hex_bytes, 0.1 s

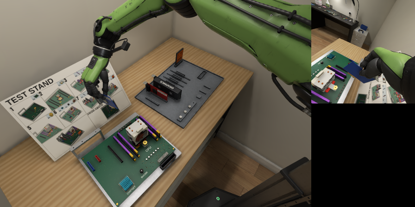R -192 486 433, 12 98 -16, -68 -4 -73, 0, tips 15 42 124, 24 53 125, 6 54 125, -10 42 56. Base. Camera 730, 0 78 63, 100 0 0

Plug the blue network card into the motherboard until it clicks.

83190D7CE7F77BE822FFF800800800800800800800800800800800800800800800
